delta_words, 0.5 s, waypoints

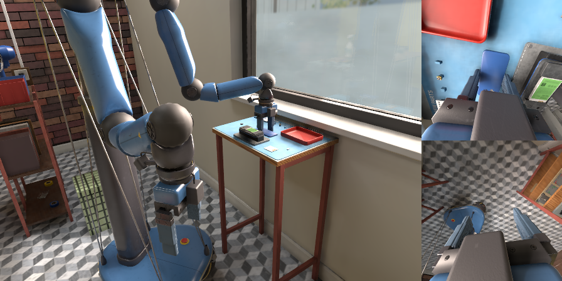R -78 384 452, 0 100 0, -38 0 -93, 94. L 224 483 1216, 0 100 0, -85 0 -52, 51. Base. Camera 495, -2 39 92, 100 6 0

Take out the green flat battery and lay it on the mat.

R right 0 L up 14 tipaway 0 close 8 B500500500
